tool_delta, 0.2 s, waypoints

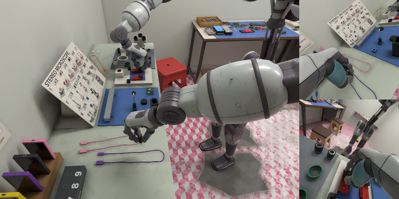R -67 619 1056, -1 100 1, 100 1 -6, 16, tips 21 40 153, 34 78 155, 9 75 154. L -39 566 434, 0 100 0, 94 0 -34, 5, tips 21 -44 152, 34 -67 154, 9 -71 154. Base. Camera 1478, 0 65 76, 100 1 0

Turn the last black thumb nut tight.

R500501500499499554485t501511497i499494498m500496498 L500500499500500500495t503477492i496514494m499513494 B500500500
